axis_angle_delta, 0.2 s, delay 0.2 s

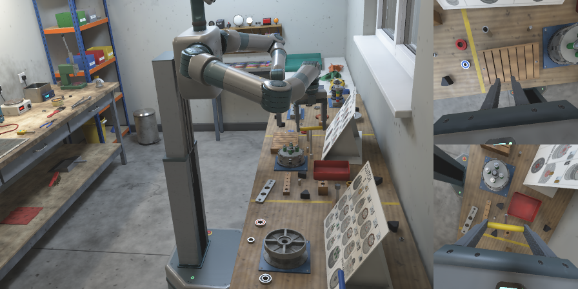R 546 -156 254, 0 -1 -100, 99 15 0, 99. L 378 243 129, 0 0 -100, 1 -100 0, 29. Base. Camera 544 -1889 953, -22 89 -40, 98 20 -10

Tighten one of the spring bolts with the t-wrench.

right position: -2.8 6.6 2.7; rotation: 0.00 0.01 1.00 55.5; gripper: 8.8
left position: 0.0 0.0 0.0
base: 0.0 0.0 0.0
